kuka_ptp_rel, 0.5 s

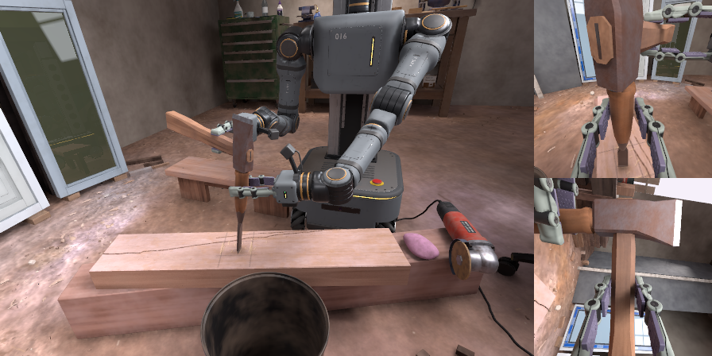R joints -14 8 125 -29 -24 -61, 563 -272 524, 99 -16 2, -1 10 99, 33. L joints 49 -19 24 78 -67 76, 608 -203 425, 8 -99 -9, -100 -9 2, 38. Torso joints 204. Camera 1165 88 741, -84 -33 -43, -34 94 -5

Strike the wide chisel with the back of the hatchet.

R: PTP_REL {A1 -0.06, A2 5.47, A3 -0.64, A4 -2.04, A5 -1.42, A6 9.59}
R: GRIP(0.0)
